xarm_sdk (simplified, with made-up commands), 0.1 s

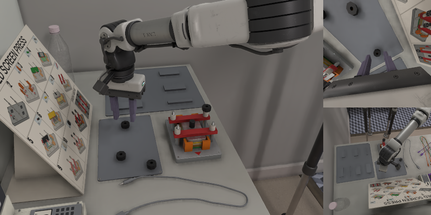R 782 71 793, 0 0 -100, 99 -13 0, 36. Base. Camera 619 706 1268, 8 -82 -57, -100 -10 0
arm.set_servo_cartesian([781.6, 70.6, 793.0, -179.9, -0.1, 82.7])
arm.set_gripper_position(278)
base.move(0.0, 0.0, 0.0)

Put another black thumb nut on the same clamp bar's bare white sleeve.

arm.set_servo_cartesian([781.6, 70.6, 786.5, -179.9, -0.1, 82.7])
base.move(-0.1, 0.1, 0.0)
